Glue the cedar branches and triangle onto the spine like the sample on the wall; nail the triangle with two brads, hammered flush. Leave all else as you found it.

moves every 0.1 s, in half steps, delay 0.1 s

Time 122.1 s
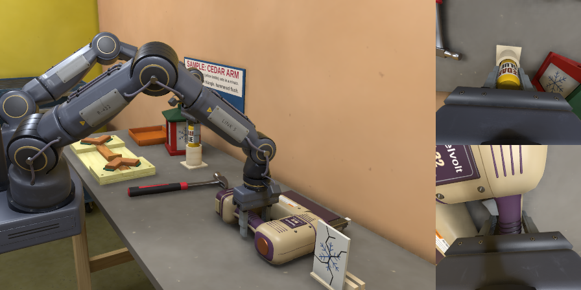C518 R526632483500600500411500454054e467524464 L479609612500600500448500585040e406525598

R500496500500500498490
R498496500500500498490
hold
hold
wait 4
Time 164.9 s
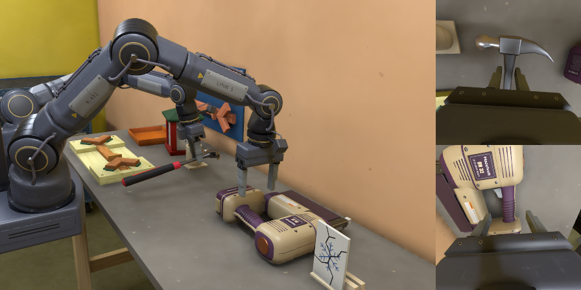C518 R526603482497600504412499453076e458513460 L485612567523597496543486411028e408546611

L470468522478488474500
L470470522476488474500
L470472520476488474500
L468474522476488474500
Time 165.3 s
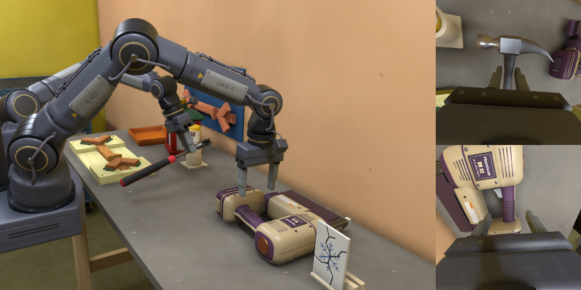C518 R526603482497600504412500453076e458513460 L479607571542589484546464419028e393543624

L470474522476488474500e423514549
L470478522474490476500e423524547
L470482520472490478500
L468484520472492478500
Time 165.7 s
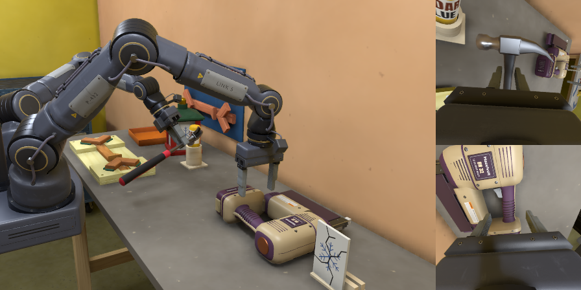C518 R526603482497600504412500453076e458513460 L473603576558577473544442431028e377544634

L468484520472492476500
L468486522470492476500
L466490521470494478500
L468492520470496478500
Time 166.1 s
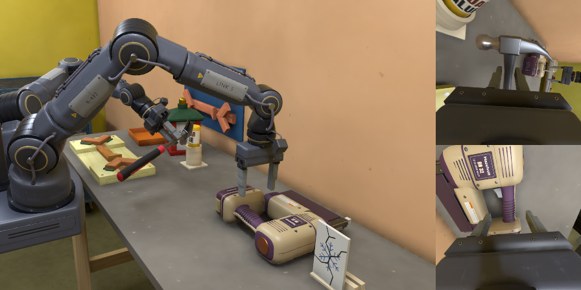C518 R526603482497600504412500453076e458513460 L467600580572559463537423447028e361551641

L466494519470494478500
L466494521470494478500e424596511
L468496520470496480500
L468498522468496478500
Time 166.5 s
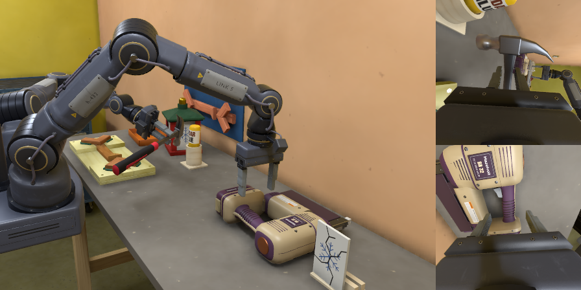C518 R526603482497600504412500453076e458513460 L461600584581539456526410466028e345565644

L466498521468496478500
L466498521470496480500
L468498522470498480500
L476498516476498484500
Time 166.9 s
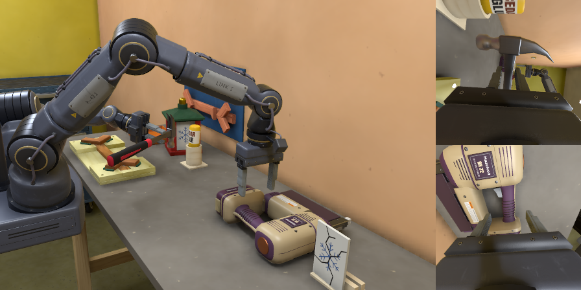C518 R526602482497600504412500453076e458513460 L454600589586517452512402487028e330596639

L482498510484498488500
L490498504492500494500
hold
hold
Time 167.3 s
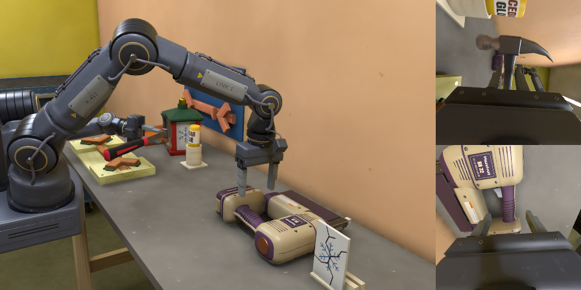C518 R526602482497600504412500453076e458513461 L451600591587506451505400498028e324614629

hold
hold
L498496496500500498500
hold
L500496496
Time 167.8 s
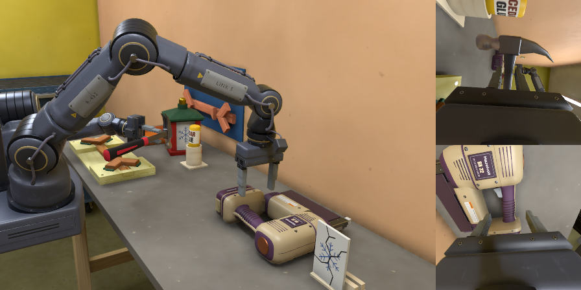C518 R526603482497600504412500453076e458513461 L451600591587506451505400498028e324614629

hold
hold
hold
B497502500
B489507500
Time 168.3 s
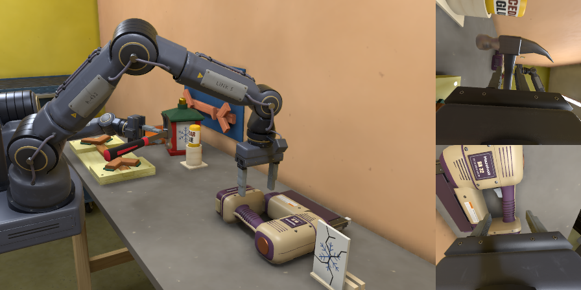C518 R526603482497600504412500453076e458513461 L451600591587506451505400498028e324614629

B477515500
B465522501
B454529501
B449532501
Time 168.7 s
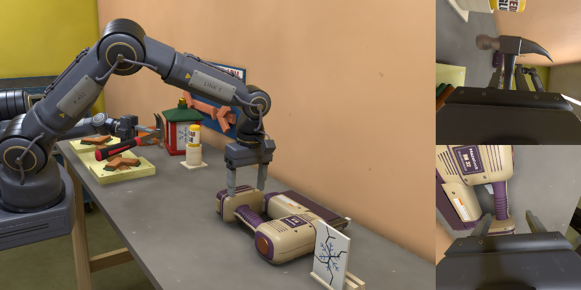C518 R517603482497600504412499452076e448512461 L442600591587506451505400497028e314614629

B445535501
B447533501
B451531501
B459526501
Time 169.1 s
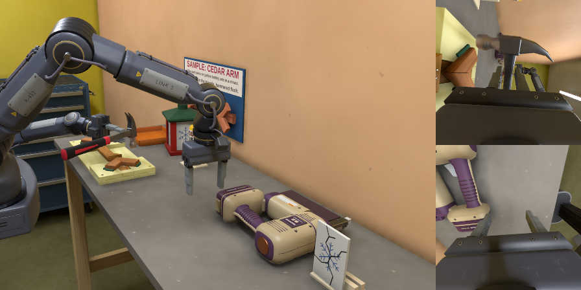C518 R490602484497600504412500452076e422513462 L415600592587506452505400498028e288614629

B467521501
B480512500
hold
R502502498500500500500
